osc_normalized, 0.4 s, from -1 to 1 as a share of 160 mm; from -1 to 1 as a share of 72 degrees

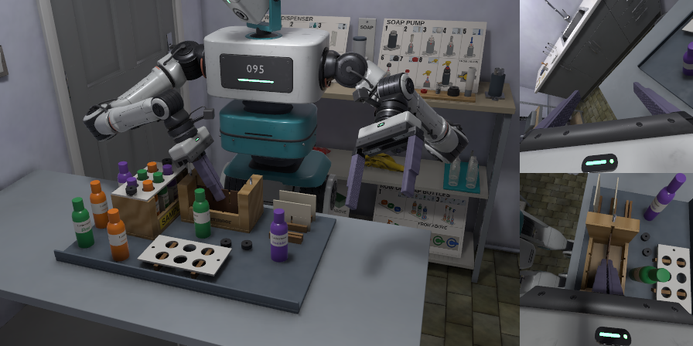R 374 -25 916, 1 47 -88, 100 -2 0, 2. L 526 374 1054, 82 0 -57, -37 -76 -53, 128. Base. Camera 1412 439 1541, -85 -29 -45, -31 95 -2

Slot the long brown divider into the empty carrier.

[0.000, 0.001, -0.008, 0.000, 0.000, 0.000, 0.75, 0.000, 0.000, 0.000, 0.000, 0.000, 0.000, -1.00, 0.000, 0.000, 0.000]
